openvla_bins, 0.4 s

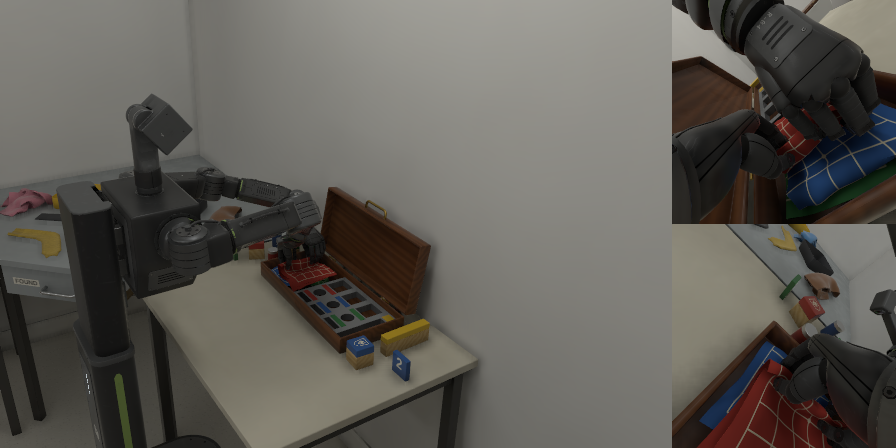R -158 138 2054, 5 94 33, -55 -25 80, 2, tips 13 36 102, 17 51 105, 4 50 104, -11 47 103, -24 49 92. L -83 119 2099, 5 94 32, -54 -25 80, 0, tips 14 -36 103, 17 -49 105, 3 -49 105, -11 -45 102, -23 -46 92. Base. Camera 1048, 2 -91 -42

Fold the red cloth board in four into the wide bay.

124 128 135 127 129 126 0 128 128 128 128 128 128 128 128 128 128 128 128 128 128 128 124 128 135 126 128 127 0 128 128 128 128 128 128 128 128 128 128 128 128 128 128 128 128 128 128
